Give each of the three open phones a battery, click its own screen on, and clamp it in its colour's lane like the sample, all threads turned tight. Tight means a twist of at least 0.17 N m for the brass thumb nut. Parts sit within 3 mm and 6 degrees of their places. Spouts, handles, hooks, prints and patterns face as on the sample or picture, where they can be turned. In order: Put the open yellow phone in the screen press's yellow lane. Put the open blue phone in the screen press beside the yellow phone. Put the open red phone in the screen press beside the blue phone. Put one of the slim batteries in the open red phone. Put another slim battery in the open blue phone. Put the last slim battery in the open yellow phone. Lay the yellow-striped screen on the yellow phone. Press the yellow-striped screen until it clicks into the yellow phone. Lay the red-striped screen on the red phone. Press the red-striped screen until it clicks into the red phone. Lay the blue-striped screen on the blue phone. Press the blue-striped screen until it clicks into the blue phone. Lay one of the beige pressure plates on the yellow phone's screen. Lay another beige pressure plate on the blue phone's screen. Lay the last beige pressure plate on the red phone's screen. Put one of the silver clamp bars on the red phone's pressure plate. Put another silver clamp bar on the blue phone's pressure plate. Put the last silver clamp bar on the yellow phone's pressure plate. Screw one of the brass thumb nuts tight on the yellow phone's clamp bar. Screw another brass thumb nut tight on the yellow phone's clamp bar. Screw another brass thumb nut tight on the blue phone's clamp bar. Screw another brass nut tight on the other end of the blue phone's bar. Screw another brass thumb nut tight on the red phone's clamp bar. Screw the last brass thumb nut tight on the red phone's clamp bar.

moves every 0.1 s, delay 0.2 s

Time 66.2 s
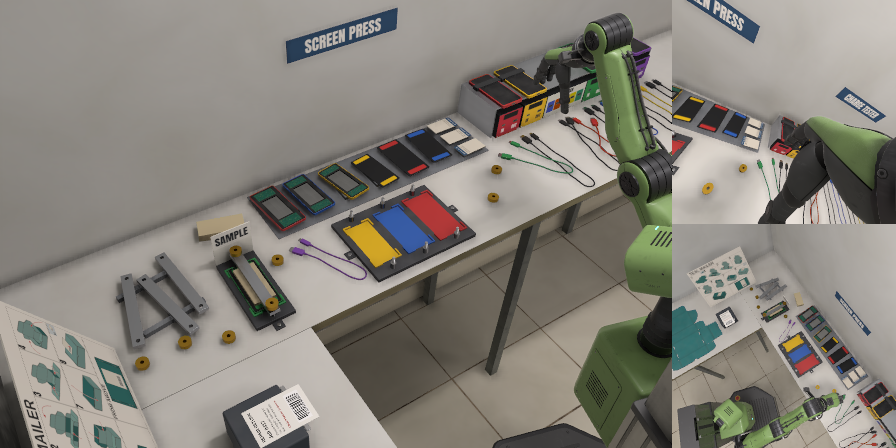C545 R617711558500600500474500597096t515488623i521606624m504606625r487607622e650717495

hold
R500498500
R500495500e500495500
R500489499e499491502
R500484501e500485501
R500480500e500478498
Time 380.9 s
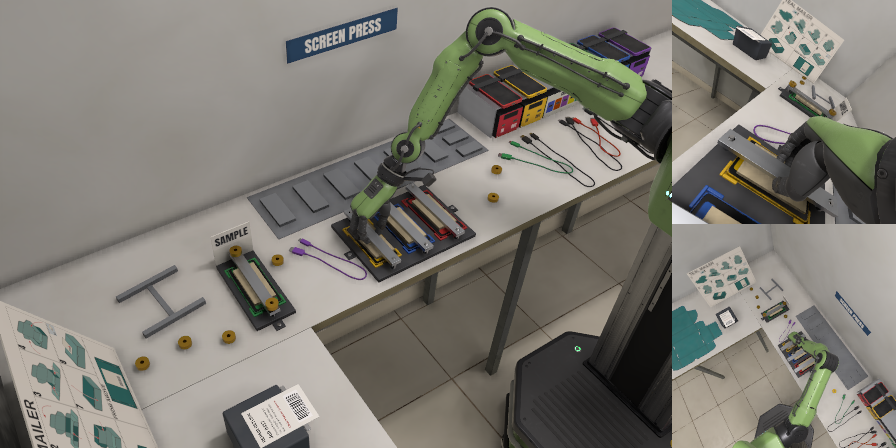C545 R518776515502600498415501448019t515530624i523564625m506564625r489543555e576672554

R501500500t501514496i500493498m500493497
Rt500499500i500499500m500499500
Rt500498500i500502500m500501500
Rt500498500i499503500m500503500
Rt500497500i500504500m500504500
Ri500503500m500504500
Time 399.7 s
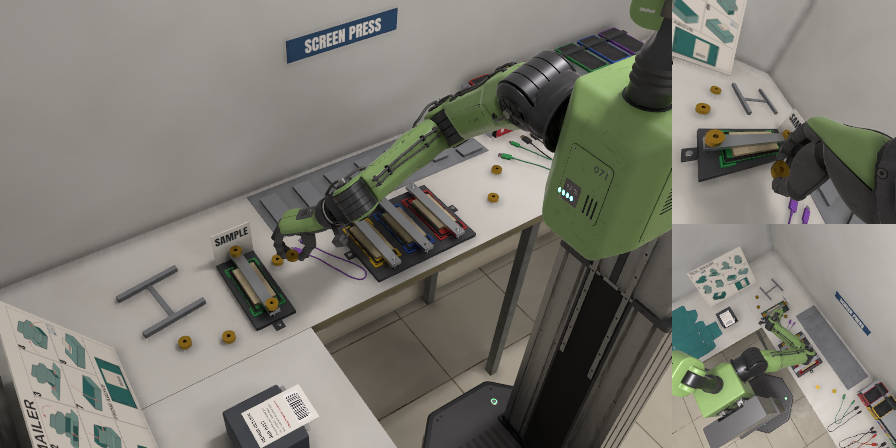C545 R478765492488599506405486528020t515530624i524565626m506564625r490543556e561711534

B473500500
B487500500
hold
hold
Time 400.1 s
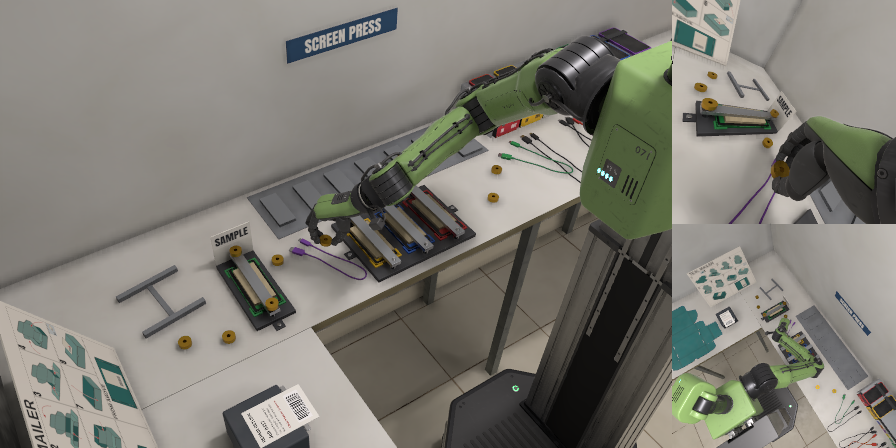C545 R494764501487599506405486528020t515530624i524565626m506564625r490543556e576710543

hold
R501500500
hold
hold
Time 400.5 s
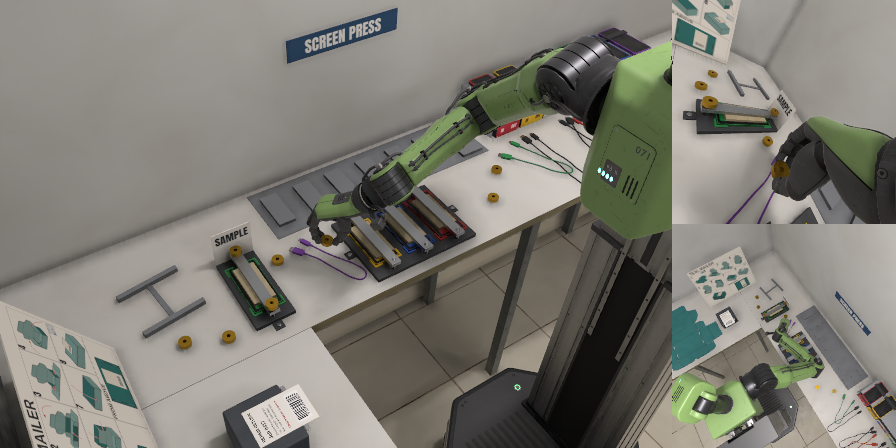C545 R493765501488599507405486528020t515530624i524565626m506564625r490543556e577711543

hold
R508499498500497500500
R517498497500493500500
R526499496500489499500
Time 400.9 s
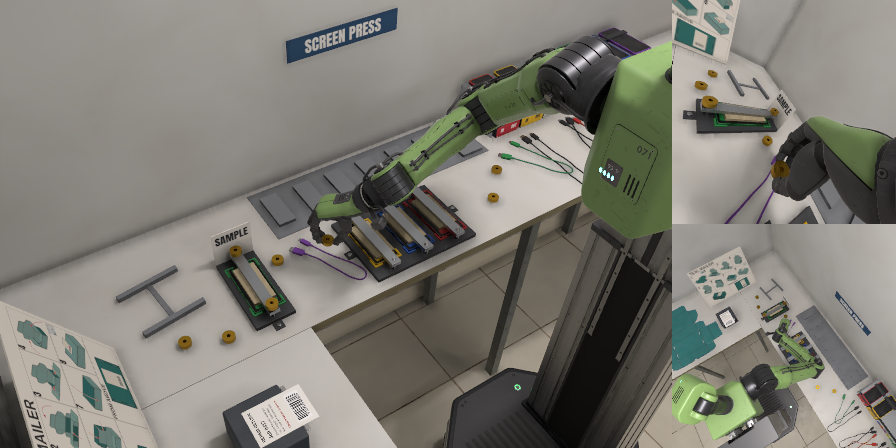C545 R494765501488599506405486528020t515530624i524565626m506564625r490543556e577711543

R532501495500486498500
R533502494500485497500
R532503494500485496500
R532505495500486495500
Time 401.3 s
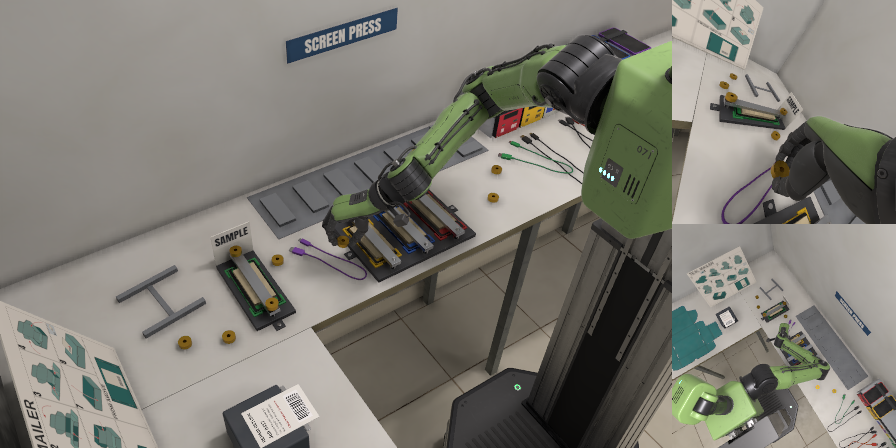C545 R504764500488599505402488512020t515530624i524565626m506564625r490543556e580703551

R531505496499486495500
R530506497499486495500
R529507498500486494500
R524505499499489495500
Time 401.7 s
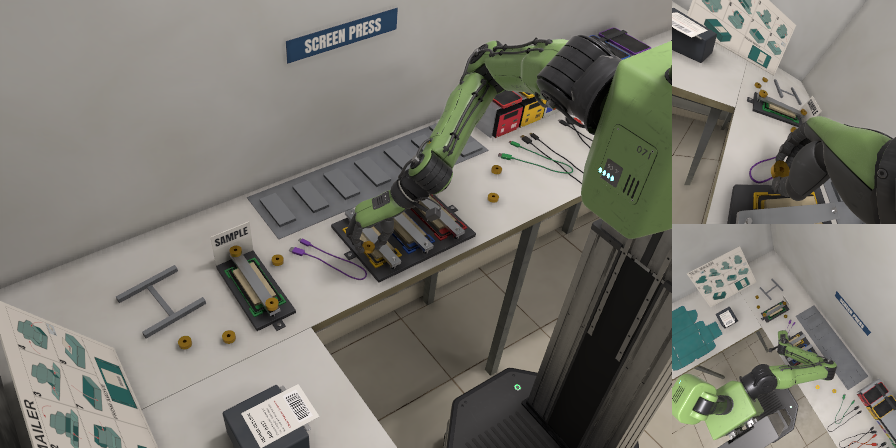C545 R517766497494600502401494490020t515530624i524565626m506564625r490543556e582692558

R517504500499492496500
R509503500
R503501501500499499500
hold
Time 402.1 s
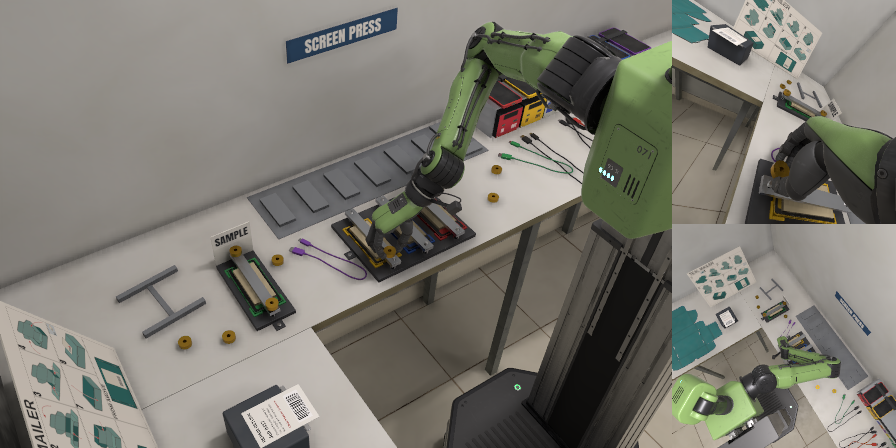C545 R528769496500600501404500474020t515530624i524565626m506564625r490543556e581685561

hold
hold
R501500501
R502500502501500499500
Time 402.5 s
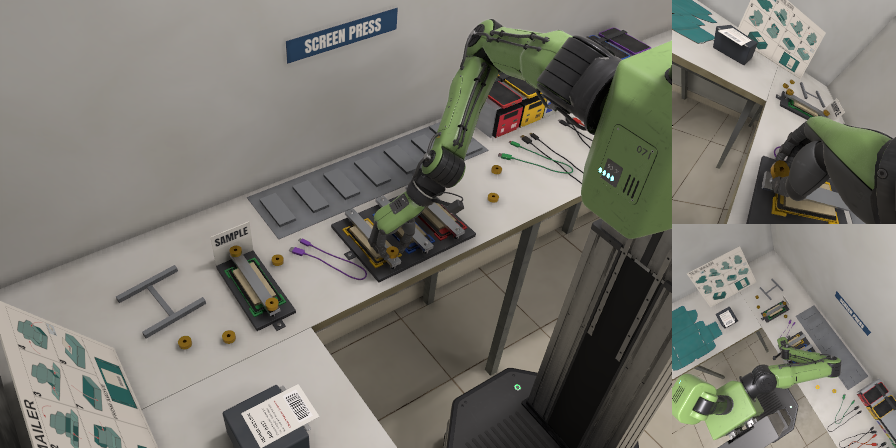C545 R528769496501600501404501473020t515530624i524565626m506564625r490543556e580684561

R503501503
R502503502
R501506501499500500500
R500507500
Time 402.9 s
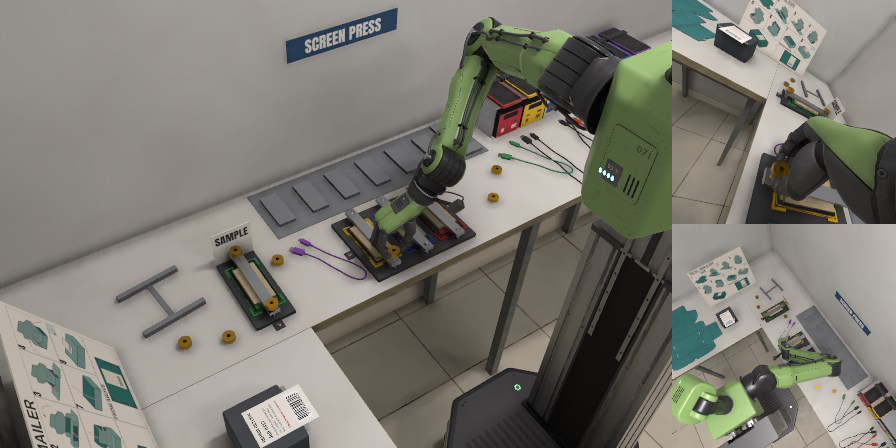C545 R529769497502600502404502473020t515530624i524565626m506564625r490543556e580683562

R500506500499500501500
R500505499
hold
Ri499491497m500498499
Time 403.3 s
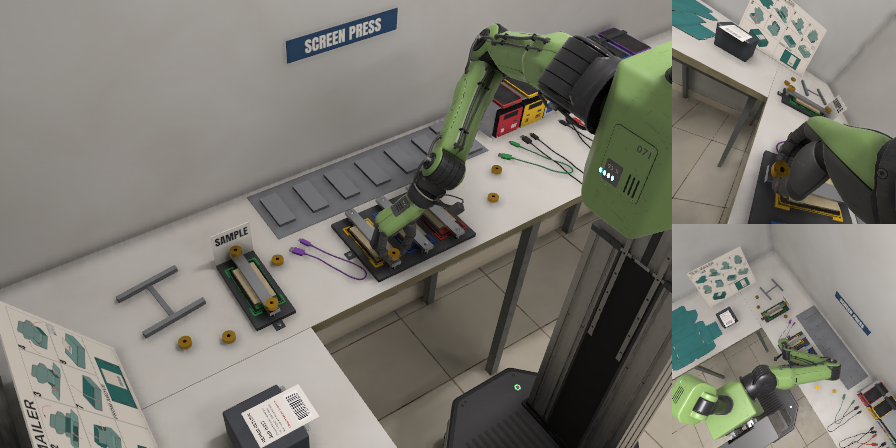C545 R529772497501600500404501473020t515530624i524565626m506564625r490543556e583686561

hold
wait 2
R500500500500507499500
R500500500500515499500t501508498i498494498m500499500
R501500500500518499500t501503500i499498500
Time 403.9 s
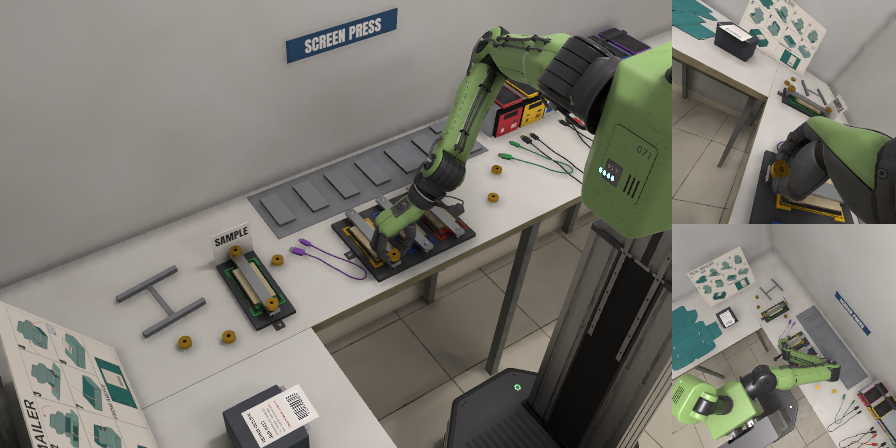C545 R529772497501600500404501473019t515530624i525565625m506564624r490543556e585688561

R500500500500516499500t500499500i500501500m500501500
R499501500501507500500t500498500i501502500m500502500
R498501499501497501500t500497500i500503500m500504500
R497500495500491502500t501496500i500505500m500505500
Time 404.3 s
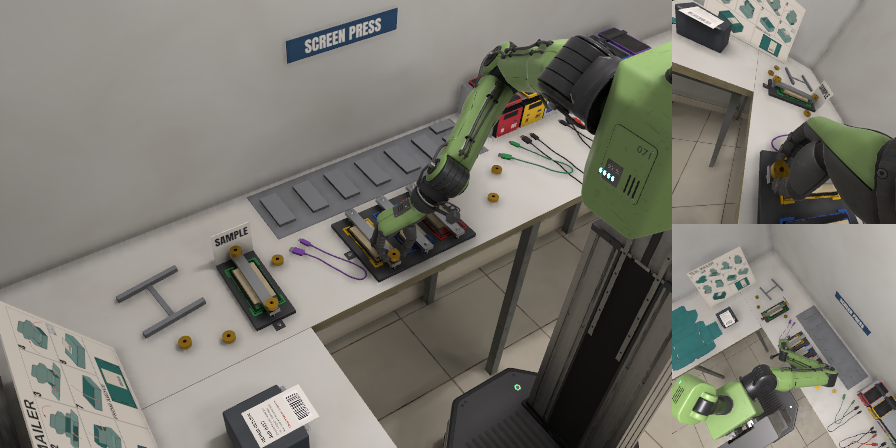C545 R530772497503600499400502493020t514530625i524566625m506564625r490543556e591696557

R497499490499489503500t501493499i499505500m500505500r500498504
R494499487499490504500t502494499m500504500r500499505
R490499486499491505500r500500507
R483499489500493506500r500499506
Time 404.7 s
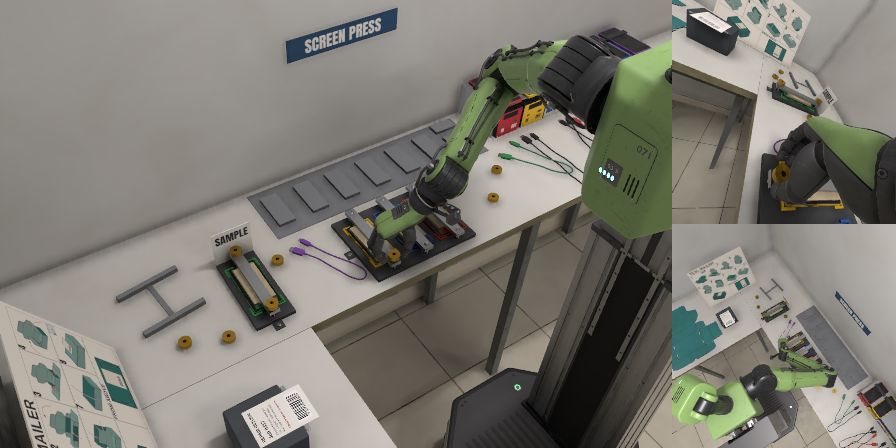C545 R528772495500600500401500486032t514522625i524570625m506569625r490542556e591696557

R476499496500496506500r500499505
R479500511500497503500t498503500
R488501524500497499500m500501500
R504503526501497495500t493501500
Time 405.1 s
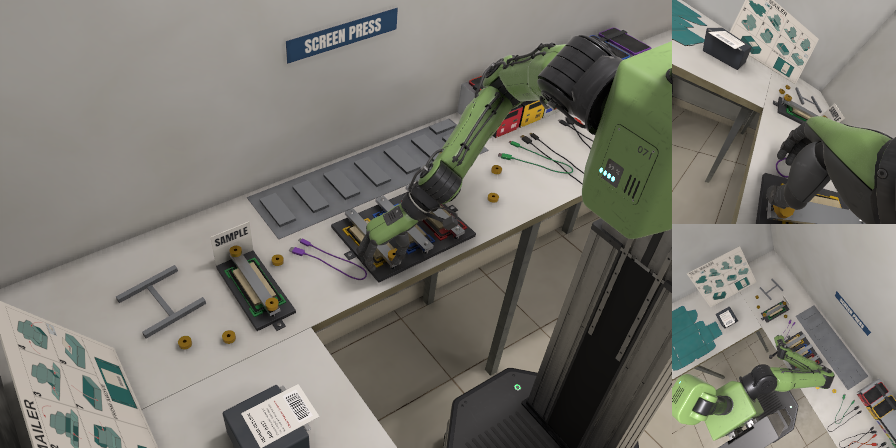C545 R523772491493600499403493476039t517517624i524572625m506572625r490541563e590701554

R519504518503498494500t493496501
R525502502502498496500t496494501r500499501
R522499487t499495501
R510498480499500502500t501498500
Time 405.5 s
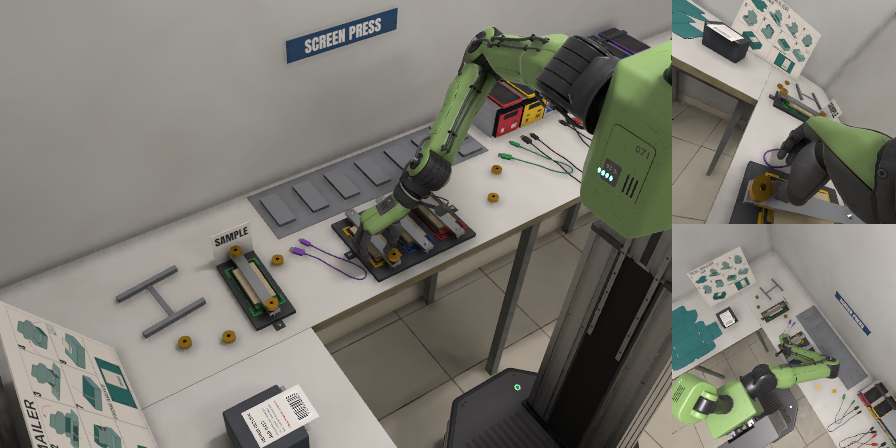C545 R520772499496600499404496472032t515526623i524572625m506572625r490541565e581687560

R497499478498501504500t503500500
R484499485498503505500t504503500
R475499495499504504500t503506500
R478500512500501502500t500508500
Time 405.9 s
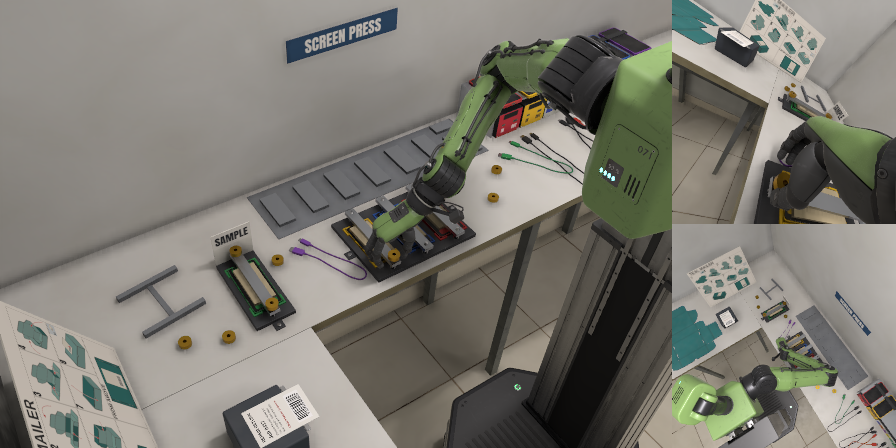C545 R527772492496600499404496472042t512515624i524572625m506572625r490540566e590697557

R487502525500498499500t497507499
R503503526502498496500t495503500
R518503518503498494500t494498500
R524502502502498495500t497495501
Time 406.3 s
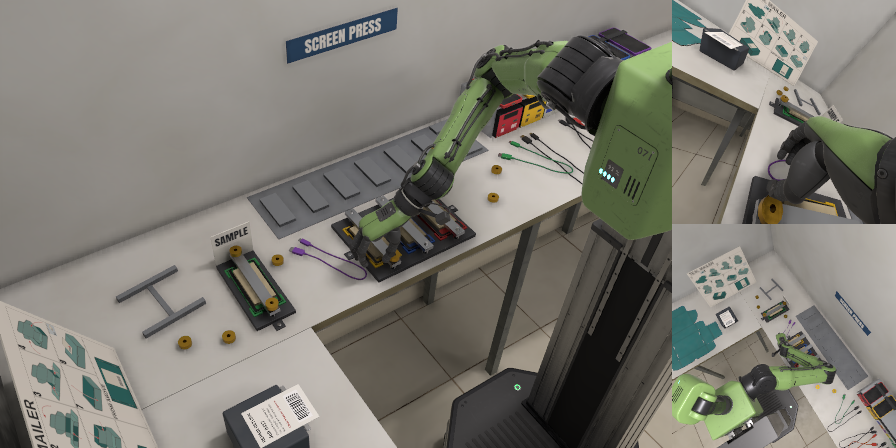C545 R518772495493600498404492473031t519526624i524572625m506572625r490540566e585694558

R522500488500498498500t499493501
R511498479498500502500t502494501
R497498477498502504500t504497500
R483499484499503505500t505501500
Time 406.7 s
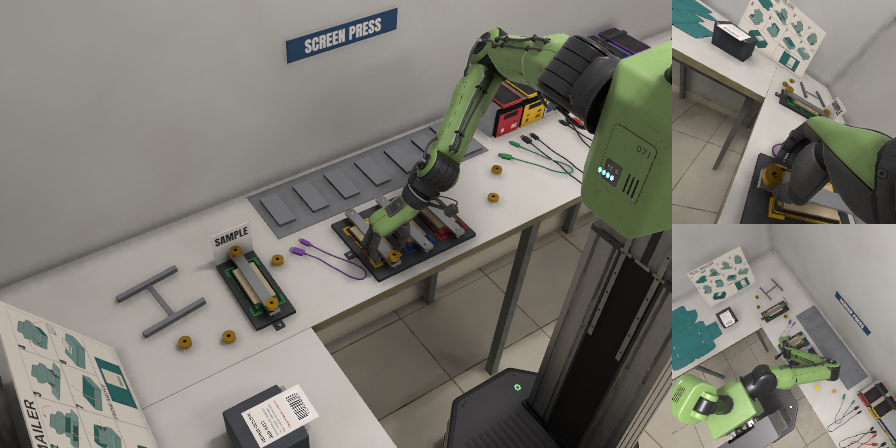C545 R526773498499600500404499471033t510524624i524572625m506572625r490540566e585689560

R475499495500503505500
R477500512t501507499
R486501525500499499500t498507499
R504502526501498495500t494503499
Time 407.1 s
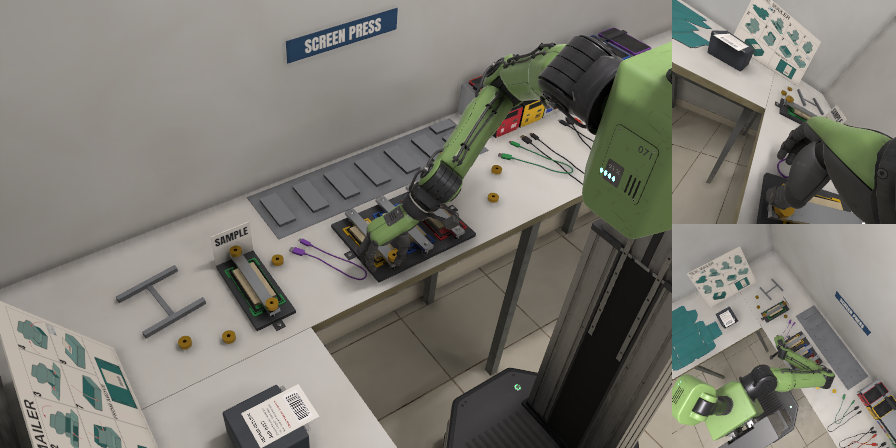C545 R523772490493600498404493474042t517515625i524572625m506572625r490540566e591701554

R519503518503498494500t494498500
R524502502502498496500t496494501
R522500490500498498500t498492502
R513499489t501494501
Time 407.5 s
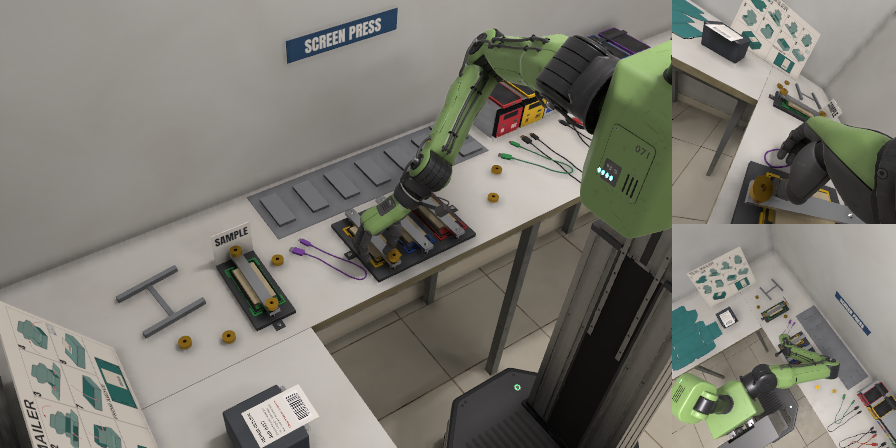C545 R522773499497600500404497472029t514528623i524572625m506572625r490540566e582688560

Rt504497501
R500500500t503500500
Rt502501500
hold
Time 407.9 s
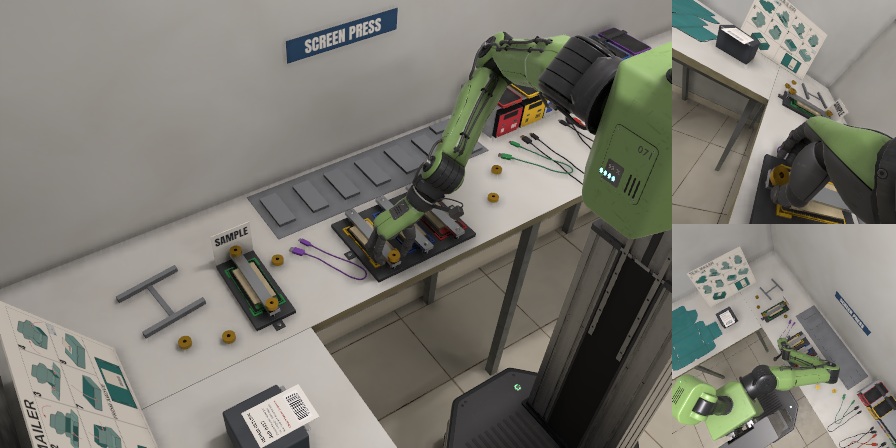C545 R528773496499600500404499471037t513520624i524572625m506572625r490540566e586690560

hold
R498499490499500502500m500501500
R492499481498500505500t501506499i500497500m500498500r500500499
R483499483499501506500t502516497i499494499m500494499r500500497
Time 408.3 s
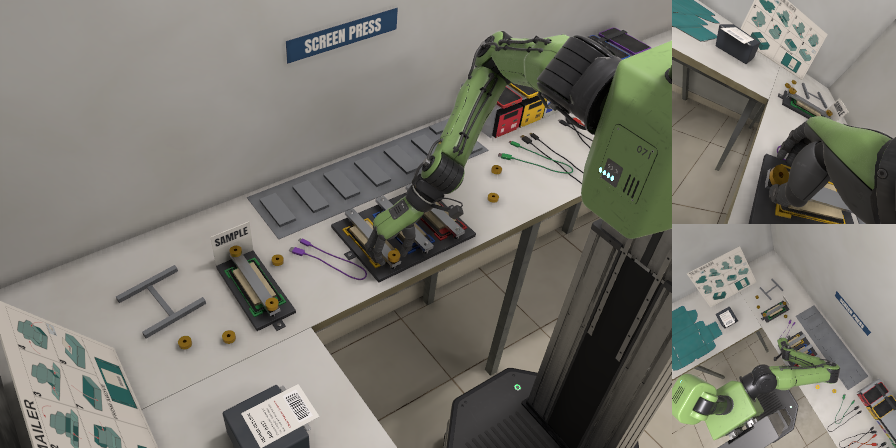C545 R528773496499600500404499471037t515520624i524572625m506572625r490540566e586690560

R475499493500502505500t502527494i499489498m499490498
R477500512500500502500t500529492i499488497m499489497r500500497
R487501525500497499500t498491502i501505501m500504501r500500502
R505501523501495495500
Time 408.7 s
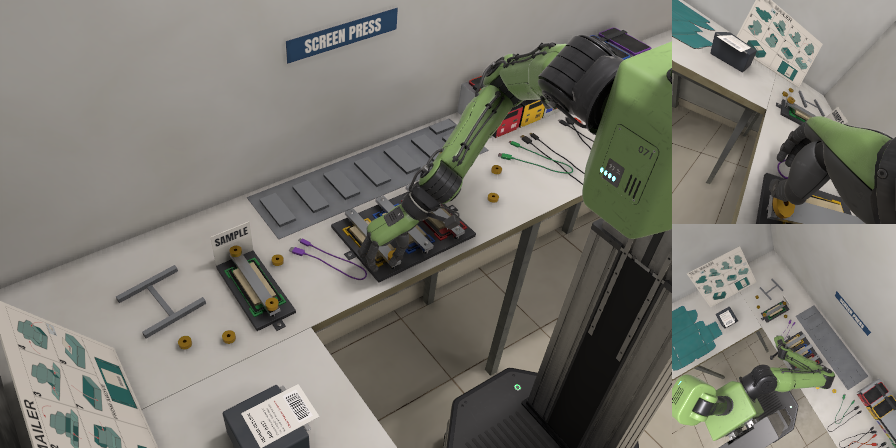C545 R521772490492600499404492472020t517532622i523566624m506567624r490540564e591701554

R520501513502495494500
R524500498502496496500
R521499486500497499500t501497500
R511499479498499503500t503498500
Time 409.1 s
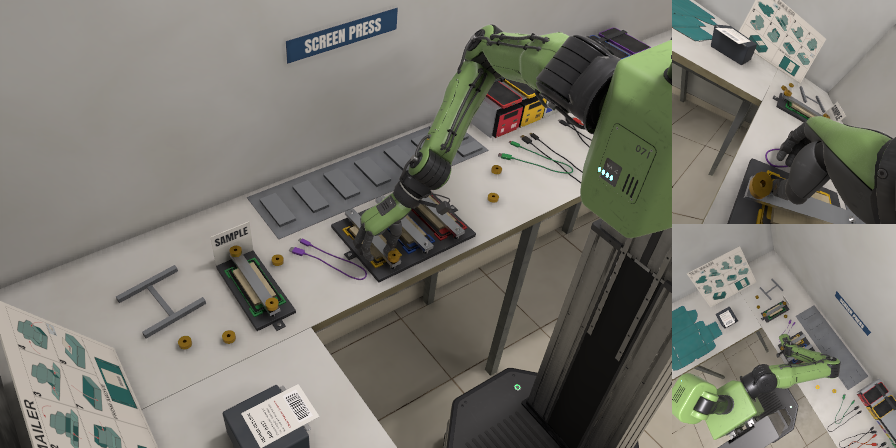C545 R522773499497600500406497466030t514525624i524570625m506570625r490540566e580686561

R497498476498501505500t504500500
R483497482499503506500t504503500
R473498493500503506500t502505500
R477500512500499502500t500507499
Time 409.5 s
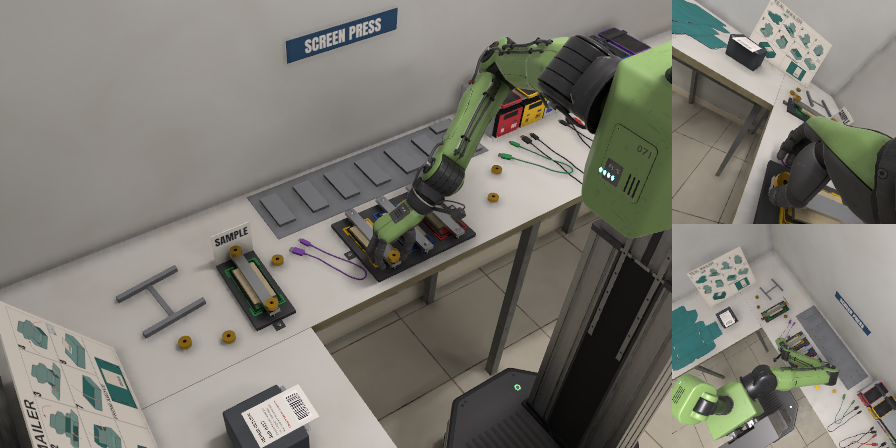C545 R527773492495600498407494465039t515517625i524571625m506571625r490540566e590695558

R487501526499495498500t498505499
R505502525501494494500t497502500
R520502514503495493500t496499500
R525501497502496496500t498497501
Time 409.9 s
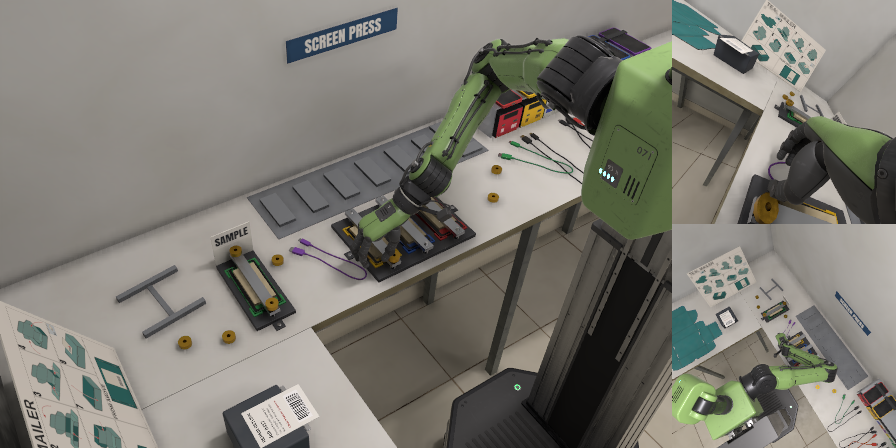C545 R518772495492600498407491464031t518526624i524571625m506571625r490540566e583690559

R523499486500496499500
R517496482499492501500t503497501
R510494484498489502500t504500500
R503491491500487501500
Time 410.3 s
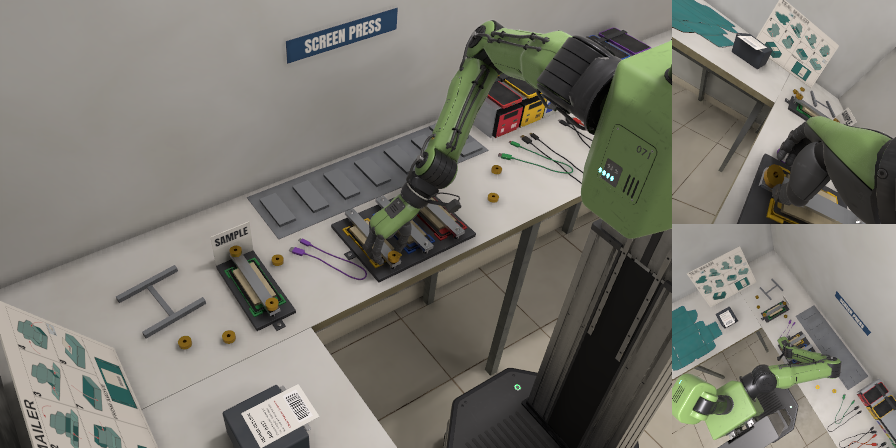C545 R527773496498600500410498457035t511521624i524571625m506571625r490540566e582685561

R500490497502486499500t501501500
R498493508506486497500t500501500
R497498515510487496500
R498502511506487496500
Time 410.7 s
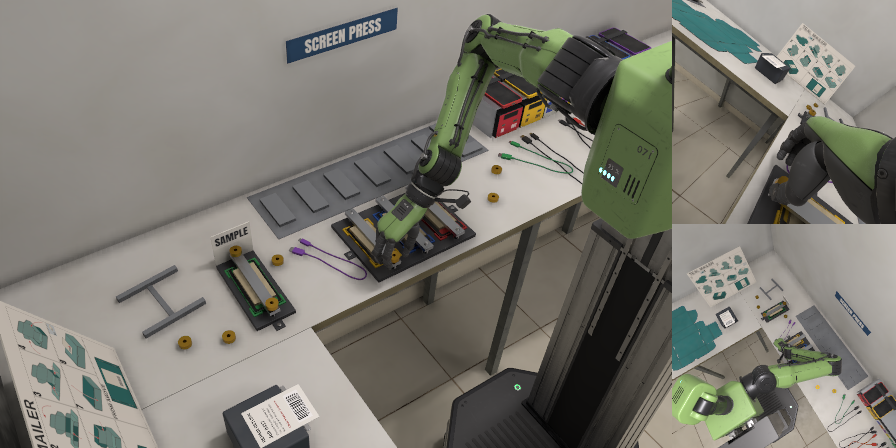C545 R530769492497600499419497441034t515522625i524571625m506571625r490540566e577680562

R500505504499486497500
R501506502496489501500
R501507501495492504500
R501507501495493505500
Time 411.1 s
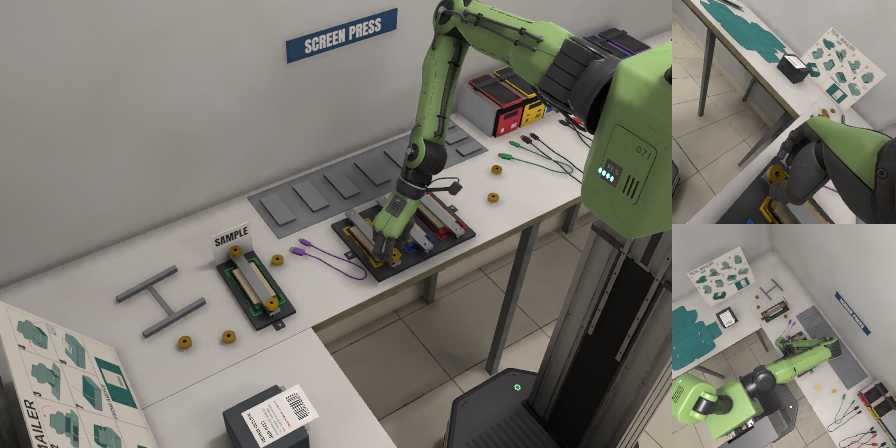C545 R529770496501600506434505425034t515522625i524571625m506571625r490540566e562667560

R501506501495493505500
R500504500497496503500
hold
R500500500
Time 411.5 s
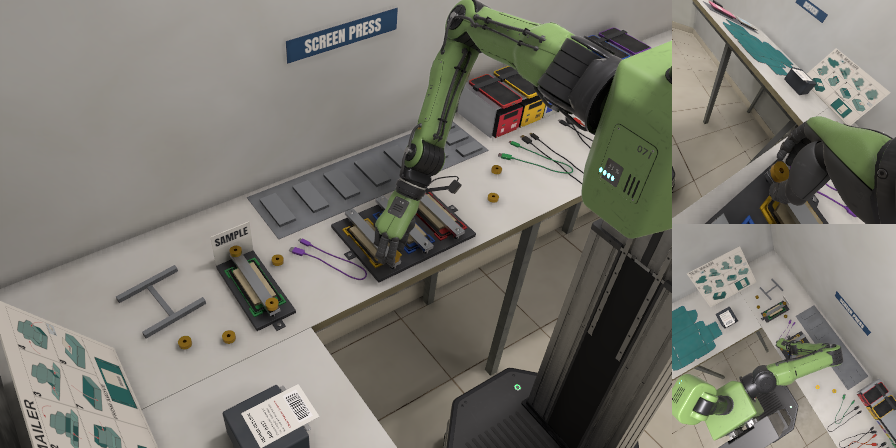C545 R530773497495600500442497419034t515522625i524571625m506571625r490540566e569673562

Rt500505500i500496500m500497500
Rt500512500i500488500m500489500
Rm500489500
Rt500509498i499496499m500496499r500500499
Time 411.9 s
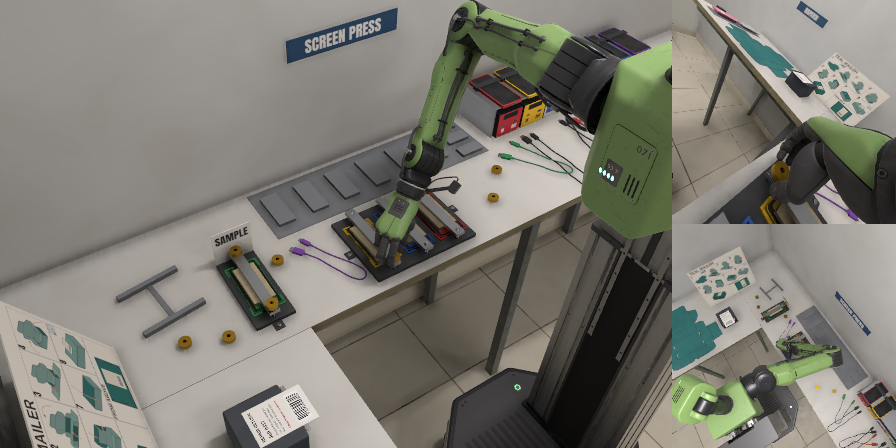C545 R529773497493600498444494418033t515523625i524570625m506571625r490540566e570673562

Rt502519493i498493496m500494496r500500497
Rt503530486i497488494m499489493
Rt504533485i497484494m499486493r500500497
Rt504532485i497482494m499484493r500500497
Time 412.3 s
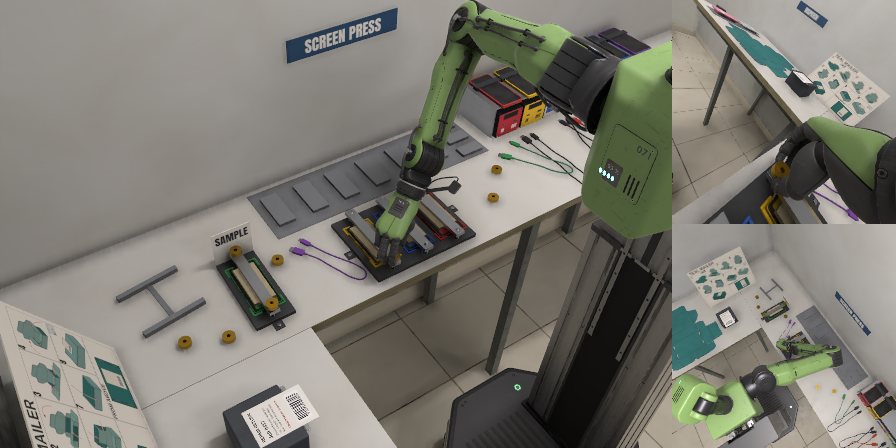C545 R529773497493600498444494418020t515530625i524565625m506565625r490540565e570673562

R499499499500501500500i497481494
R499499498500507498500r500500497
R500499498500515496500r500501497
R500499498500518497500
